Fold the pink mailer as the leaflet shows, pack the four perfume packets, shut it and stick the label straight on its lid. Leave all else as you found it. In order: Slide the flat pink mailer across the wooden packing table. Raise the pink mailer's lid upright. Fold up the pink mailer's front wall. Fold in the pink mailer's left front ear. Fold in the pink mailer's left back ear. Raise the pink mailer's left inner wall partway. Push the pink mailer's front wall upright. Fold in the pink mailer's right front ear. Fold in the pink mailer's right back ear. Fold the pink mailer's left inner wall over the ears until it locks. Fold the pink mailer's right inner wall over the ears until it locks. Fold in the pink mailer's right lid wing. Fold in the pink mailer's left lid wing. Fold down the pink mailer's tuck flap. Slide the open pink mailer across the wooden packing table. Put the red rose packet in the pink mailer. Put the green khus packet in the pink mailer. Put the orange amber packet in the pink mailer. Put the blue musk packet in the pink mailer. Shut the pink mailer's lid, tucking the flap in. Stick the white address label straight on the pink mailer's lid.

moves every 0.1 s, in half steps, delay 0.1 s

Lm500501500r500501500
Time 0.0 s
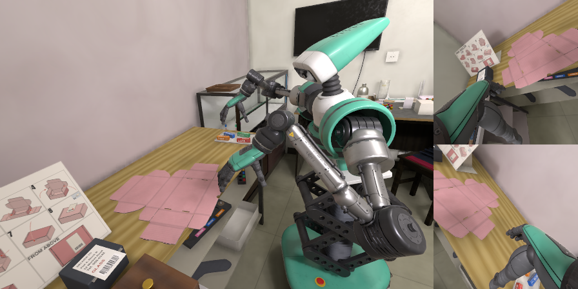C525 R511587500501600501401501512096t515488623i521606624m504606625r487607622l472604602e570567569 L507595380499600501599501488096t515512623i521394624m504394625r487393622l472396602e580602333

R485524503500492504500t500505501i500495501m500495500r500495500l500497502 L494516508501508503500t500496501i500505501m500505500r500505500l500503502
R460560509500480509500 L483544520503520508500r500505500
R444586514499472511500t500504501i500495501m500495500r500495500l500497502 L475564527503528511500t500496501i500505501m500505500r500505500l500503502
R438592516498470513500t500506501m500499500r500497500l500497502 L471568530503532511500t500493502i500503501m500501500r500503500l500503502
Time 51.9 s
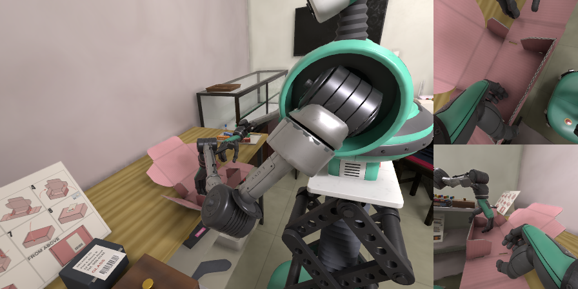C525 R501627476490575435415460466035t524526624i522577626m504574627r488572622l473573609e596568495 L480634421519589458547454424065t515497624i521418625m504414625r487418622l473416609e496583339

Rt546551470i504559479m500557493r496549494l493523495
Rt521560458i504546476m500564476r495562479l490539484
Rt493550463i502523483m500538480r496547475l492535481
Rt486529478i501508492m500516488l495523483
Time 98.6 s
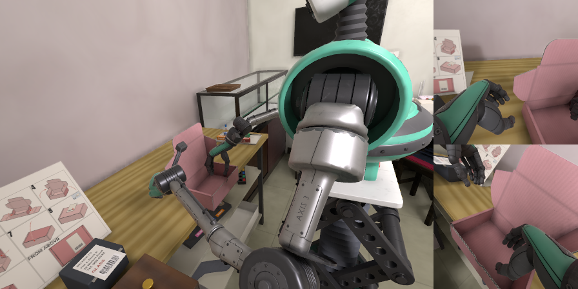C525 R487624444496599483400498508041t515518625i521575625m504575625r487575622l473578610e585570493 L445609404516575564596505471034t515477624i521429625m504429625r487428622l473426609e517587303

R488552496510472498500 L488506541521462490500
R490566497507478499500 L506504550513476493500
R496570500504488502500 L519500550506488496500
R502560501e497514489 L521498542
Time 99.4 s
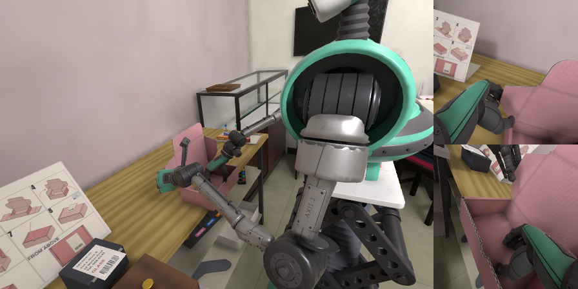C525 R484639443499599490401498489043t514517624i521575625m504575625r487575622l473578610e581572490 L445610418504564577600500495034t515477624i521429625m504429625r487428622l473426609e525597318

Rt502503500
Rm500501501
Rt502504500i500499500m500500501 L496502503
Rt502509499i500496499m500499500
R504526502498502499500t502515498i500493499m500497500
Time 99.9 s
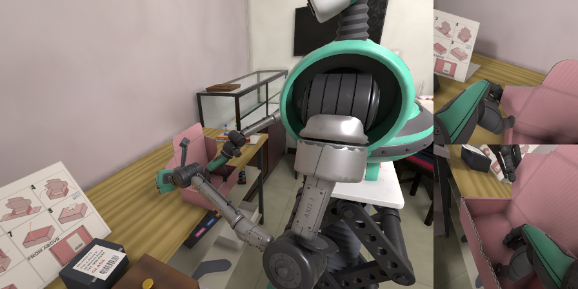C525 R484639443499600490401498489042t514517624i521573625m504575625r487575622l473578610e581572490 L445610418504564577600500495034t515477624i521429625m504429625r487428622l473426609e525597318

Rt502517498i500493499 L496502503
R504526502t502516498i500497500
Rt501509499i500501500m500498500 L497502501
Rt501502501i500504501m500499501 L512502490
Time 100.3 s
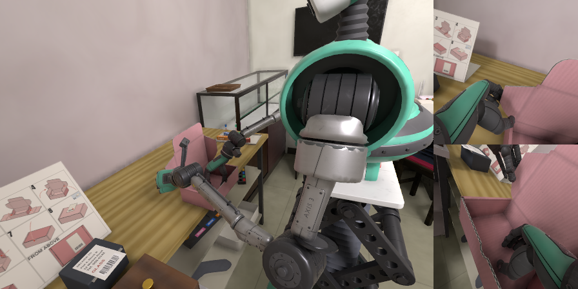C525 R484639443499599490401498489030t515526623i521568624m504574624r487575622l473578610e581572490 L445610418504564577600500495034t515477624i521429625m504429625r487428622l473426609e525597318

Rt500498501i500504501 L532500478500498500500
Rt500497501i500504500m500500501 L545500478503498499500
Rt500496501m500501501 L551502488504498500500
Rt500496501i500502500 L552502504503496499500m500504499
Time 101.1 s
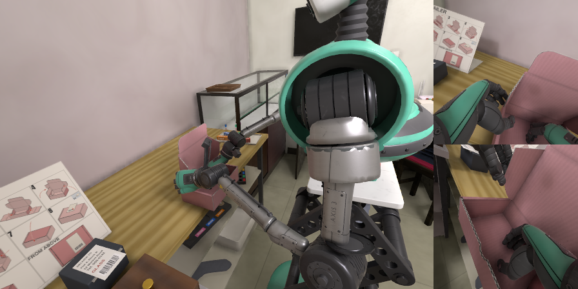C525 R483639443499599490401498489033t515525623i521574625m504573624r487575622l473578610e581572490 L463610419499559581600500502034t515477624i521425626m504431625r487428622l473426609e545600319

L513504558516488499500m500499500e525508544
L499504560518486500500i500507499m500498500e510508546
Ri500501500 L484504557517488502500e500506547
Rt500495502 L470504550511492501500e475506536
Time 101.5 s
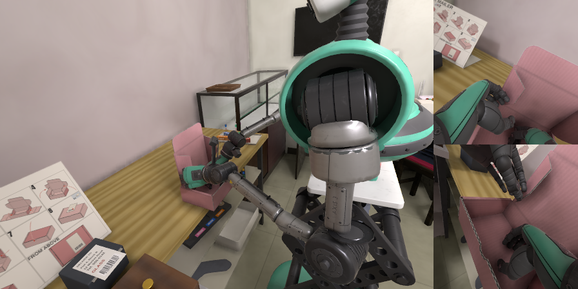C525 R484639443499599490401497489033t515525622i521574625m504573624r487575622l473578610e581572490 L463610431490549587599500511032t515477624i521432625m504429625r487428622l473426609e548602328

Rt500494502 L459502540504496500500e451502522
Rm500502501 L468502524i501498500e457500509
Li500497501m500499501e480500503
L495500504i500497500
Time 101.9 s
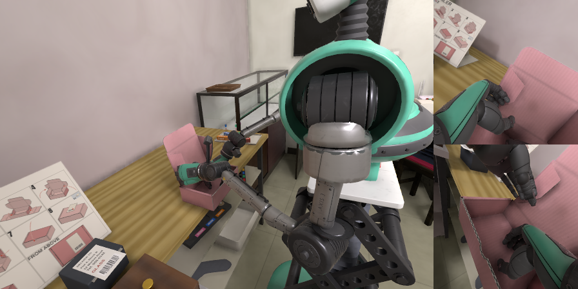C525 R484639443499599490401498489033t515526623i521575625m504573624r487575622l473578610e581572490 L458610436489547588599500513031t515477624i521432625m504431624r487428622l473426609e541602331

L497500501
L514500487497504501500i500497500m500498501e497496471
L531500466494506499500e503492445
L533500449487510498500i500497501
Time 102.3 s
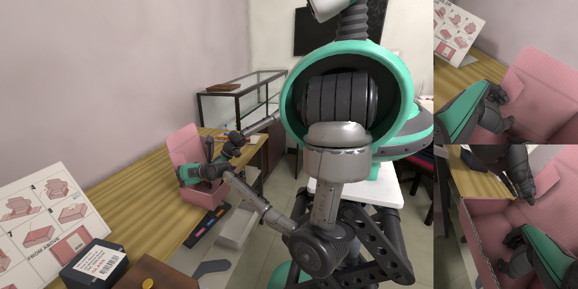C525 R484639443499599490401498489033t515526623i521575625m504573624r487575622l473578610e581572490 L461610432490549587599500511033t515477624i521430625m504429626r487428622l473426609e541601326

L520500443483514498500
L498500438480516499500m500500499
L478498437480518499500
L480498456487512500500
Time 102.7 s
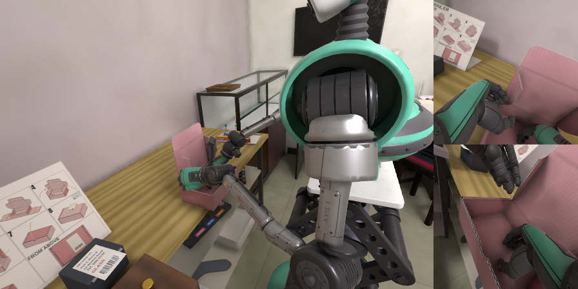C525 R484639443499599490401498489033t515526623i521575625m504573624r487575622l473578610e581572490 L463610419499560580600500501034t515477624i521428626m504429625r487428622l473426609e534596309

L489500483494506499500i500501500
hold
L499500502
hold
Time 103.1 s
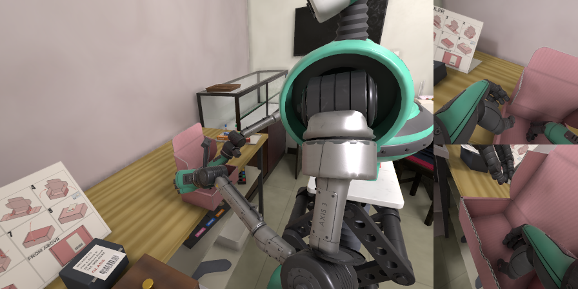C525 R484639443499599490401498489033t515526623i521575625m504573624r487575622l473578610e581572490 L462610416502562579600500498034t515477624i521429626m504429625r487428622l473426609e531594306

hold
hold
R508524502500500496500 L476478494492510507500t500504500i500496500m500496500r500496500l500496500
L459452488484522514500e412454466
R506524501498500495500 L460428495478532520500
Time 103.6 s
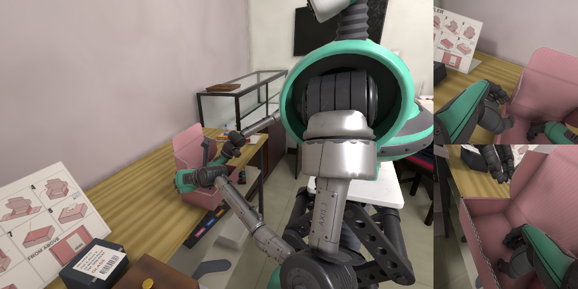C525 R484639443500600490401499489033t515526623i521575625m504574624r487575622l473578610e580572490 L459607415503565576600503493038t515479624i521427626m504426625r487426622l473424609e522590303

L472416506474536525500
L476412517473536531500
R508524502499502497500 L473414522476534535500
L470420527478530538500
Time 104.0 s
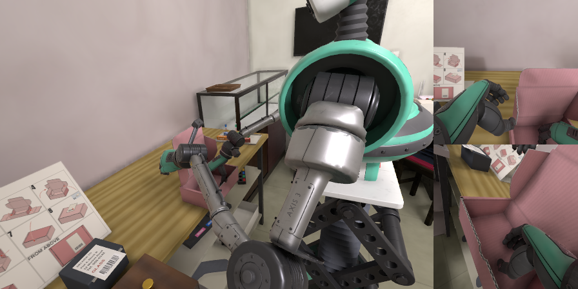C525 R483639443501599490401499489033t515525623i521575625m504573623r487575621l473578610e580572490 L453589416506579561592519467041t514481624i521425626m504425625r487424622l473422609e503578302

L469430529482524540500
L478458520491514527500
hold
hold
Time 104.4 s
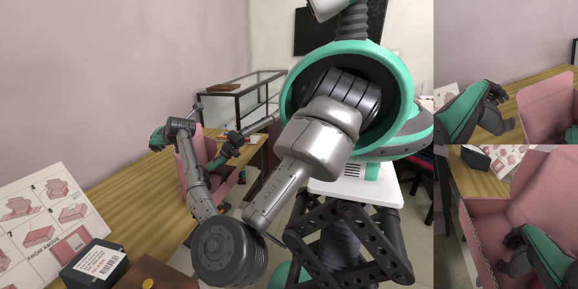C525 R483639443501599490401499489033t515525623i521575625m504573623r487575621l473578610e580572490 L447577420495585552580534451041t515481624i521425626m504425625r487424622l473422609e496573306

hold
L512502533504502497500t500497500i500504500m500502500r500503500l500503500
L526502563506504496500t500494500i500506500m500505500r500506500l500505500
L533500575506502496500i500506500l500505500
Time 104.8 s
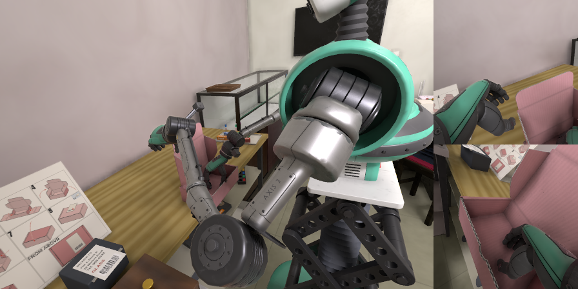C525 R483639443501600490401500489033t515525623i521575625m504573623r487575621l473578610e580572490 L450578424497584554580534451038t515479624i521427626m504426625r487426622l473424609e495576312

L534502574505502496500t500496500i500506500m500505500r500506500l500505500
L534500574506502496500t500496500i500506500m500505500r500506500l500505500
L531500567506502496500i500506500m500505500r500506500l500505500
L519502541508502502500t500496500i500506500m500505500r500506500l500505500
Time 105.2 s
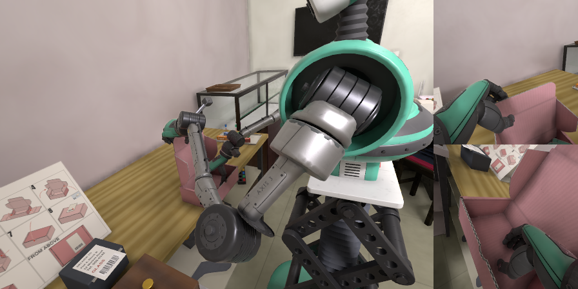C525 R483639443501599490401499489033t515525623i521575625m504573623r487575621l473578610e580572490 L457578440500582557580534451025t515474624i521435626m504433625r487434622l473431609e495582325

L508502515509502509500t500496500i500506499m500505500r500506500l500505500
L503502499509500513500t500496500i500507499m500505500r500506500l500505500
L501502498509500513500t500496500i500506500m500505500r500506500l500505500
L501502498509500513500t500496500m500505500r500506500l500505500e513506484
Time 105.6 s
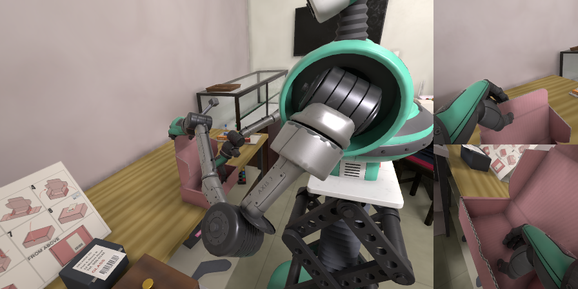C525 R483639443501600490401499489033t515525623i521575625m504573623r487575621l473578610e580572490 L459578443495578562577543453013t515469624i521443625m504439625r487441622l473437609e499584324

L501502498509500513500t500495500i500505500m500505500r500506499l500505500
L510506494512500520500t500495500i500505500m500505500r500505499l500505500
L517508489519500525500t500495500m500505500l500505500
L523510485519498528500t500500499i500502499m500505500l500504500
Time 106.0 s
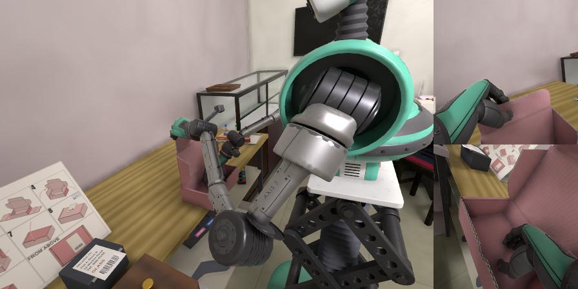C525 R483639443501599490401500489033t515525623i521575625m504573623r487575621l473578610e580571490 L461578442485572568570556457005t515465625i521445627m504445625r487448621l473444609e505587319

L525514486519498530500t500492497i499509496m500501499r500504500l500506500
L525518486519500530500t501484494i499513495m500501498
R508524502 L523524485519500530500t502476492i499514495m501502498
L519528485520498531500i499512495
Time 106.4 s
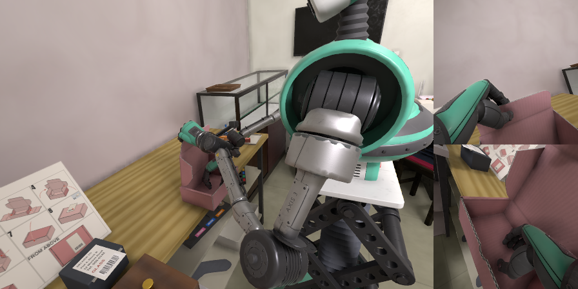C525 R483639443500599490401499489033t515526623i521575625m504573623r487575621l473578610e580571490 L467579439471557577556575465003t515466624i521448626m504448624r487452621l473450609e522595316

L515534488520498531500t502478492
L506536492518498531500
L495540497518498531500r501503499
L482548504517500529500
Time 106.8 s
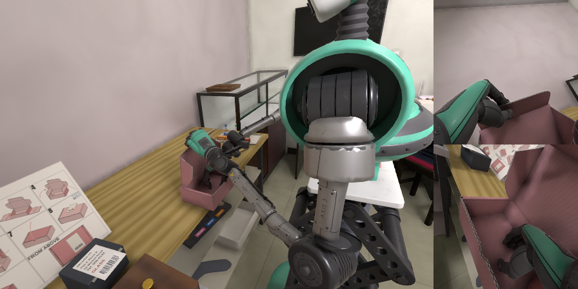C525 R484639443500599490401499489033t515526623i521575625m504574624r487575621l473578610e580572490 L470583438460538584537590477000t516462624i521449626m505449624r487451622l473450609e547601325

L478552507516500526500t501482493m500502499r502506497l500501499
L481540506511498514500
Li499507497
hold
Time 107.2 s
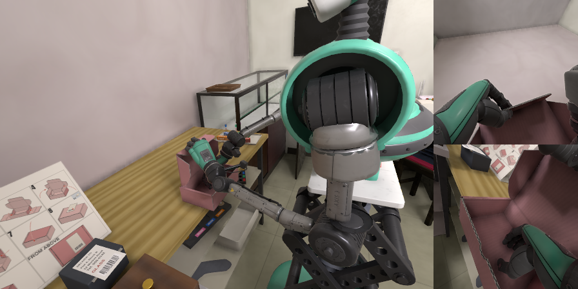C525 R484639443500599490401499489033t515526623i521575625m504574624r487575621l473578610e580572490 L469588439455521587520597487000t515464624i521451625m505448624r487448623l472449609e554602336

hold
L492522498496500491500t501490497i500503499m500501499r501505498l500501500
L495530497492500485500t500501500i501500500m500501500r500501500l501500500
L492534498489498481500i500499500m500499500r500500499l500499500
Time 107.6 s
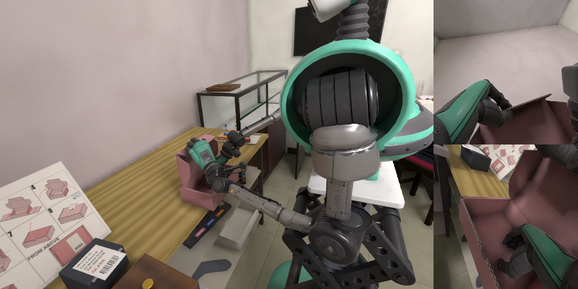C525 R484639443500599490401499489033t515526623i521575625m504574624r487575621l473578610e580572490 L469589439455523586522597486000t515464625i521451625m505447624r487446624l473447610e553602334

L488540501489498478500t501501499i500499500m500500499r500501499l500500499
L487540504488500476500t501499499i500498500m500501498r501503498l500500499
L487542504485500472500t501499499i500494501m500502498r501505498l500501499
L487542504486498470500t502502499i500489500m500497498r501500496l499496499
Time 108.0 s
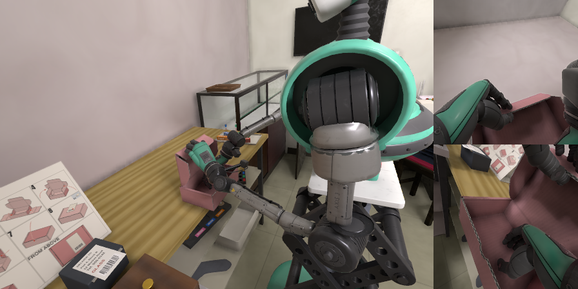C525 R484639443500600490401499489033t515526623i521575625m504574624r487575621l473578610e580572490 L468593438458533584532593479012t513472625i521452625m505440626r487433626l473440611e549602329

L491540504486498470500t502507499i500479501m500490498r501497496l499488498
L495522506489500474500t501513500i500479500m500484500r501493494l500483499
L497512501489500478500i500482500m500487501r501492496l500489500
L500508500491500482500t500504500r500496497l500493500
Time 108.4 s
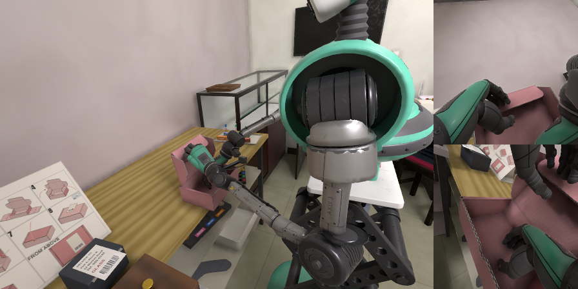C525 R483639443500599490401499489033t515526623i521575625m504573623r487575621l473578610e580572490 L468598439464547580546584471037t515481624i521430626m505428625r488423621l472426609e541601322

L497506501493500487500i500496499
Lr499503500
L496506503
hold
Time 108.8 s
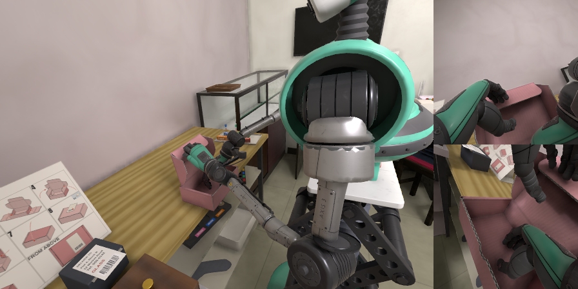C525 R484639443500599490401499489033t515526623i521575625m504573623r487575621l473578610e580572490 L468599438467553578551580468044t515483624i521424625m504424625r488418620l472422609e538600319

Lr499505501
Rt500497501i500496500m500499502r500495500l500495500 L497498501498500495500r499506501
Rt500503500i500493499m500497501 L513466493495500488500r499508501
Rt501510498i500490498m500495500 L524434483489498481500r499508501
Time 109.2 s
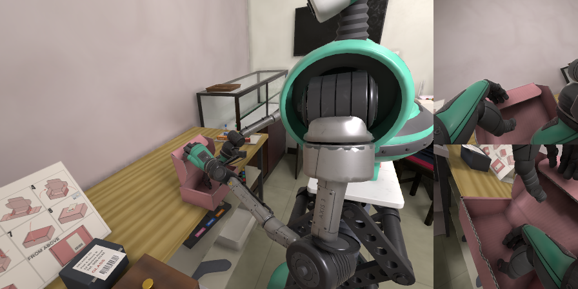C525 R483639443500599490401499489031t515525623i521571625m504573624r487571621l473574610e580572490 L470596437469555578554577467044t515483624i521424625m504424625r488422621l472422609e535598316

Rt501516496i500490498m500494500 L524424467485498477500r499506500e408456437
L511432452479496476500r500502500e408446439
Rt501509498i500495500m500494501 L495456430476494481500r500498500e433440434
Rt499485505i500508503m500500503 L484480418477492488500e457434426
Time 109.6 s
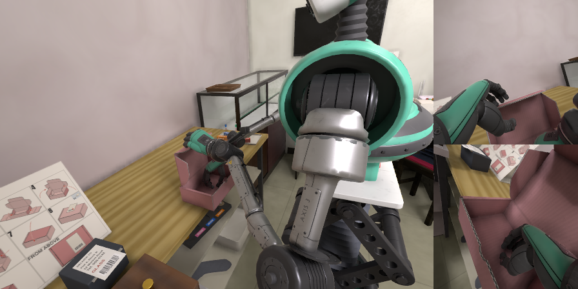C525 R483639443499600490401498489009t516541620i521561623m504569623r488568621l473573610e580572490 L472583426476569568567563460044t515483624i521424625m505424625r487426621l472422609e518588303

Rt499483505i500509502r500503501 L476498432481494493500r500497501e473444439
Ri500509502 L483502467
Rt499487502i500506501m500501503 L492504494496498498500
Rt499487502m499502503r500499500
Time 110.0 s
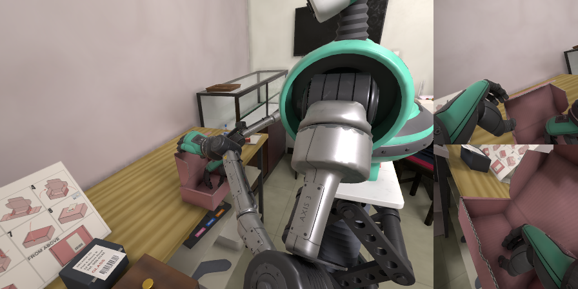C525 R483639443499600490401498489022t516531623i521569625m504569624r488571622l473573610e580572490 L470583416476575561570557457044t515483624i521424625m505424625r487423622l472422609e515581295

Rt499486502i500504500r500499500
R499500502500500500500t499487502m499503503
Rt499487502i500499500m500503504
Rt500491501m500504503 L499500502
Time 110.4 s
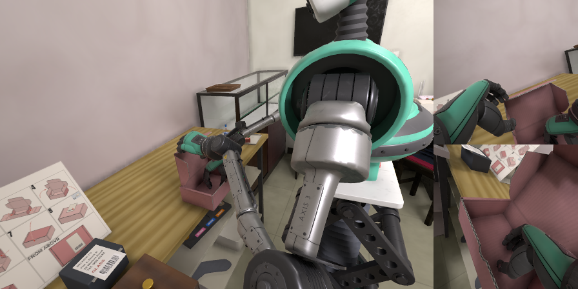C525 R483638443498600490401497488036t515519625i521572626m504569626r488570622l473573610e580572490 L470583417476576561570557457044t515483624i521424625m505424625r487423622l472422609e515581295

Rt500499500i500498500
Rt500503500m500504501
Rt500506500i500499500
R503508499t500506500 L496502495498500499500
R509520500498502495500 L483508476493498496500
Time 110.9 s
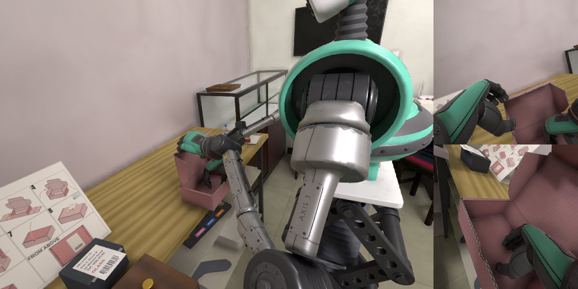C525 R483638443498600490401497488035t515520625i521570626m504570626r488570622l473573610e580572490 L470583417476576561570557457044t515483624i521424625m505424625r487423622l472422609e515581295

R518526500498504490500t501504499m500503500 L468516452485496494500
R524496501500508491500t501504499 L457524435477492493500
R528456503501514494500 L449528429475490492500
R522420500503520499500m500497500 L448528426473490491500e476418454
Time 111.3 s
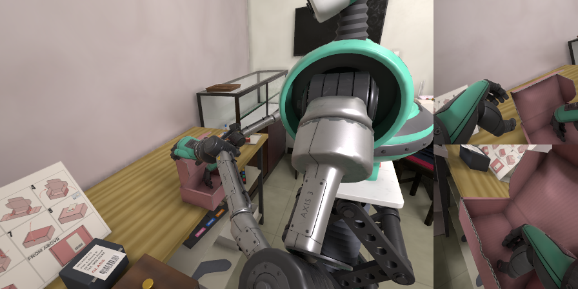C525 R486637443502600490400501492032t515525624i521570626m504574626r488570622l473573610e583571491 L463587405477583550575548454044t515483624i521424625m505424625r487423622l472422609e511569286

R522408491504526500500t500499500m500497499 L455524430475492492500
R528422481507532499500 L472514454482494495500
R534442473508538497500e488506494 L491506482
R540472466509542496500
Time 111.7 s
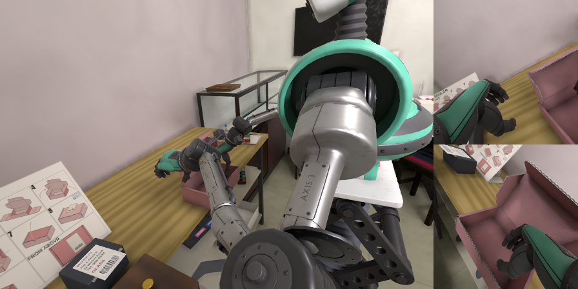C525 R491620441500600494401501513031t515524624i521570626m504571625r488570622l473573610e584570492 L455591393479591537579537452044t515483624i521424625m505424625r487423622l472422609e508558281

R540500466508542497500
R528530476505530498500
R514550489 L500500500
R505562496
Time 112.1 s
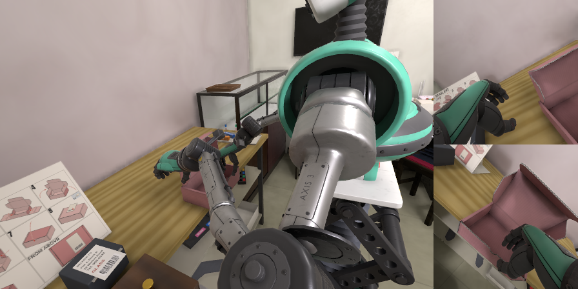C525 R498623436501600499407501537031t515524624i521570626m504571625r488570622l473573610e582576487 L455591392479591536579537452044t515483624i521424625m505424625r487423622l472422609e508558281

R501558498
R500536500
R502512501
R500500500502502501500
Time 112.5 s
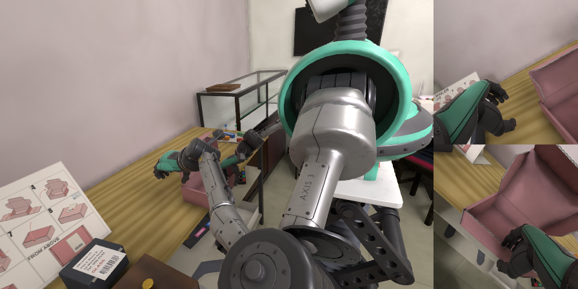C525 R498632436501600499407501537031t515524624i521570626m504571625r488570622l473573610e584578485 L455591393479591536579537452044t515483624i521424625m505424625r487423622l472422609e508558281

Re495496502
R500500500500500500500
hold
hold
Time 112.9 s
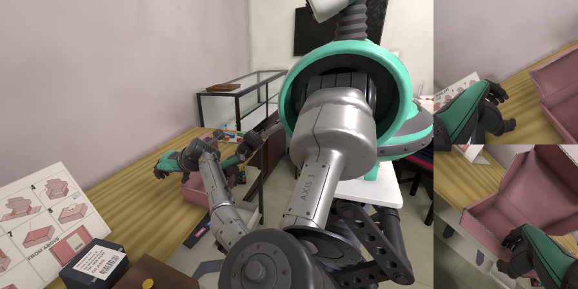C525 R498632436501600500407501537031t515524624i521570626m504571625r488570622l473573610e583578485 L455591393479591536579537452044t515483624i521424625m505424625r487423622l472422609e508558281

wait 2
R503498499 L503500499
L503498499
L503498499
hold
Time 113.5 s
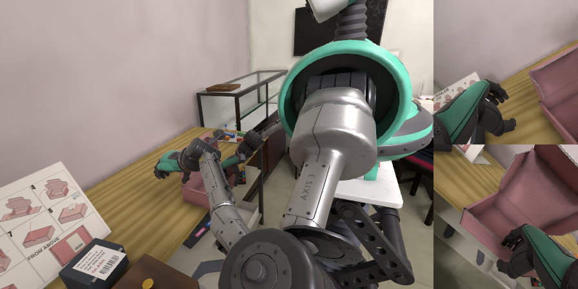C525 R499632436501600500407501537031t515524624i521570626m504571625r488570622l473573610e583578485 L455591392479591536579537452044t515483624i521424625m505424625r487423622l472422609e508558280

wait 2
Rt500504500i500494500m500495500r500495500l500496499
hold
R497500501t500504500i500494500m500495500r500495500l500495500
Rt500503500i500494500m500495500r500495500l500495500
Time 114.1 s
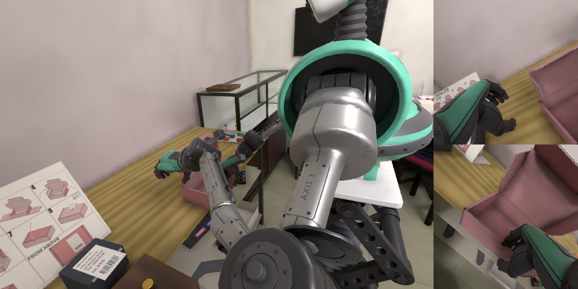C525 R499632436501600500407501537023t515527624i521565626m504566625r488566622l473569609e583578485 L455591392479591536579537452044t515483624i521424625m505424625r487423622l472422609e508558280

R497498501t500503500i500494500m500495500r500495500l500495500
Rt500503500i500493500m500495500r500495500l500495500
Rt500504500i500493500m500495500r500495500l500496500
Rt500504500i500493499m500495500r500495500l500496500
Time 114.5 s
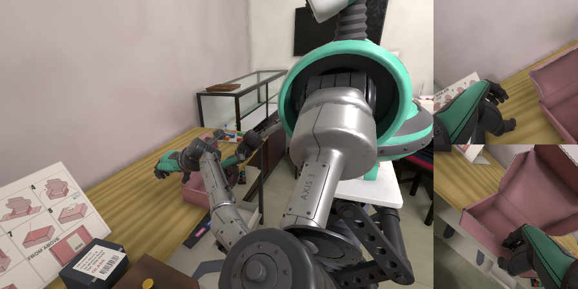C525 R498632436501600500407501537013t515531624i521557626m504560625r488560622l473563609e583578485 L455591392479591536579537452044t515483624i521424625m505424625r487423622l472422609e508558280

Rt500504500i500494499m500495500r500495500l500495500
R500500500t500504500m500495500r500495500l500496500
Rt500504500i500498500m500495500r500495500l500495500
R495500504t500503499i500498499m500499499r500494500l500493500
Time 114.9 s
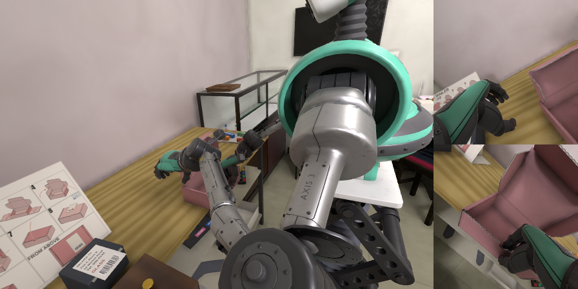C525 R498632436501600500407501537003t515535624i521551626m504554626r487553622l473557609e583578485 L455591392479591536579537452044t515483624i521424625m505424625r487423622l472422609e508558280

R485500517t501513495i499492497m500498498r500495500l500493500
R472500533t502523490i499487494m501496497
R462500543t503526489i498485493m501495497r501496498
R457500550i498484493m500495498r501494497l500499500
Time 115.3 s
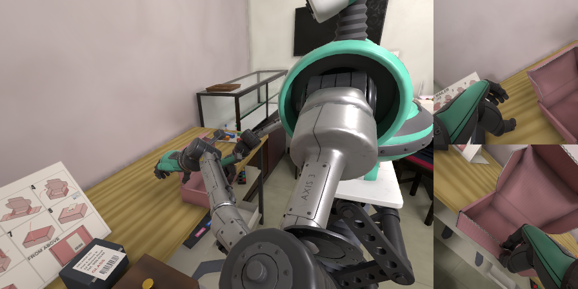C525 R494632440501600500407501537000t516538623i522551625m504551624r487549623l473550609e582576486 L455591392479591536579537452044t515483624i521424625m505424625r487423622l472422609e508558280

R454500551
R452500554
R456500551i498483492e479484505
R459500549500502500500
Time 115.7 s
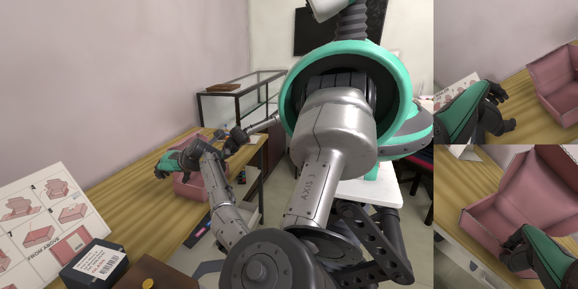C525 R484632451501600500407501537000t516538624i520551626m504550624r487547622l473549609e578574487 L455591392479591536579537452044t515483624i521424625m505424625r487423622l472422609e508558280

R464500540
R474500529
R488500514
hold
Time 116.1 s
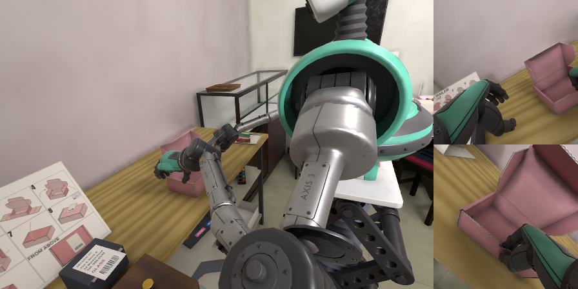C525 R477632459501600499407501538000t516538624i523550625m504550624r487547622l473549609e575572487 L455591392479591536579537452044t515483624i521424625m505424625r487423622l472422609e508558280

hold
R500500500t500516494i497490496m501498499r501498499
Rt500503499i499498499m500499500r500499500
Rt500499500i501501500m500501500r500501500l500501500
Rt500499500i501501500m499502500r500501500l500502500
Rt500499500i501502500m500502500r500502500l500503500
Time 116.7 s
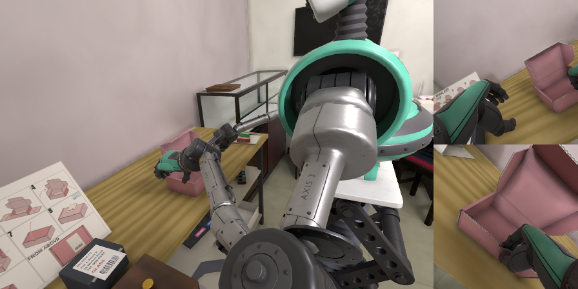C525 R477632459501600499407501538001t516536624i523552626m504551624r487548622l473550609e575572487 L455591392479591536579537452044t515483624i521424625m505424625r487423622l472422609e508558280

Rt500498500i500502500m500503500r500503500l500503500
Rt500493500i501512500m500509501r500510500l500510500
Rt499488500i500517500m500514501r500515500l499514500
Rt499484500i499518500m500518501r500517500l500521500
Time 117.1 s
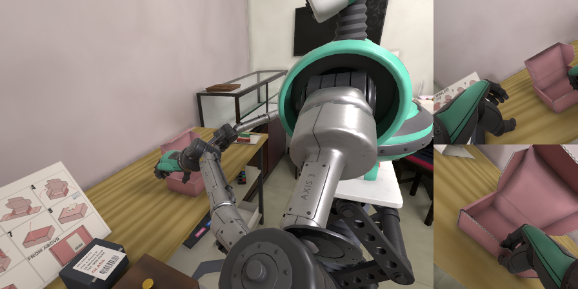C525 R477632459501600499408501538013t516531624i524559626m504558624r487555622l473558609e575572487 L455591392479591536579537452044t515483624i521424625m505424625r487423622l472422609e508558280

Rt499490500i498511499m500513500r501511500l500515500
Rt500496500m500508500r500510500l500509500
hold
Ri499501500
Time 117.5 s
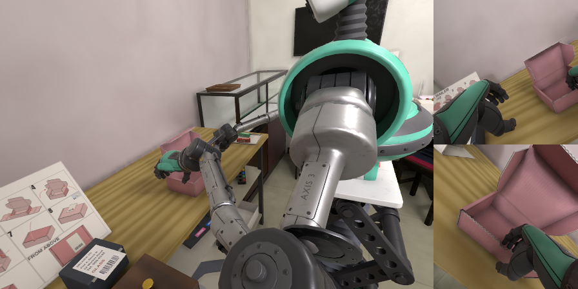C525 R477632459501600499408501538039t515519624i522574625m504574625r487572622l473576609e575572487 L455591392479591536579537452044t515483624i521424625m505424625r487423622l472422609e508558280

Rl500501500
hold
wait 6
Re510522485
Re517542471
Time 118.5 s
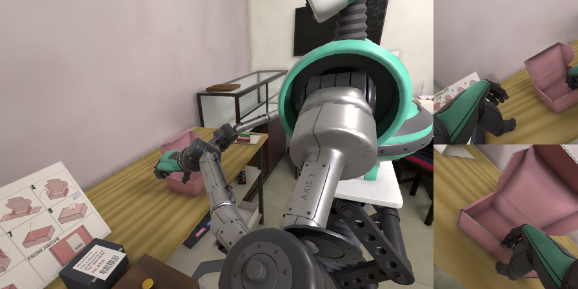C525 R477632459501600500407501538040t515519624i521574625m504574625r487574622l473577609e576574486 L455591392479591536579537452044t515483624i521424625m505424625r487423622l472422609e508558280

Re519548463
Re518546460
Re516544456
Re513540457
